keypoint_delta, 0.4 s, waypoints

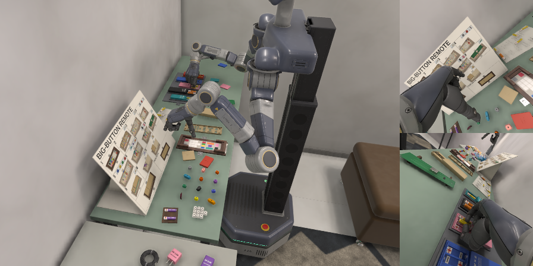R -6 898 1547, -2 99 -15, -20 -15 -97, 0, tips 17 35 106, 19 55 108, 6 45 64, -10 42 58, -22 41 52. L -60 711 876, -1 100 0, 96 1 -29, 72, tips 15 12 123, 15 -106 124, 6 -44 74, -10 -40 66, -22 -39 60. Base. Camera 915, 2 63 77, 100 -3 0

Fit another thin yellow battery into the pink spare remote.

R502500500497501504495499496t500498500i500505500m500499505r500499503l500499502 L499500499498499503506500501t500500500i500499500m500500500r500500500l500500500 B500500500
